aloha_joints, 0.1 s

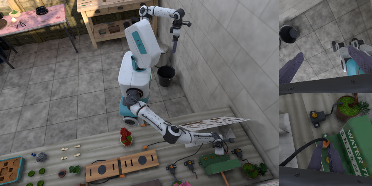R joints 91 40 -120 56 90 -38 29, 710 -402 83, 52 -7 -85, -10 -99 2, 17. L joints 1 129 33 109 -41 101 -144, 309 314 441, 0 0 -100, 0 -100 0, 128. Torso joints 396. Base. Camera 202 -734 1273, -12 55 -83, 99 12 -6
[0.009, 2.259, 0.570, 1.898, -0.718, 1.769, -2.517, 1.00, 1.591, 0.692, -2.088, 0.982, 1.573, -0.664, 0.513, 0.13, 0.396, 0.000, 0.000, 0.000]

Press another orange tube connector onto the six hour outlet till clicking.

[0.007, 2.261, 0.570, 1.897, -0.718, 1.768, -2.518, 1.00, 1.575, 0.681, -2.099, 0.965, 1.583, -0.642, 0.509, 0.00, 0.396, 0.000, 0.000, 0.000]
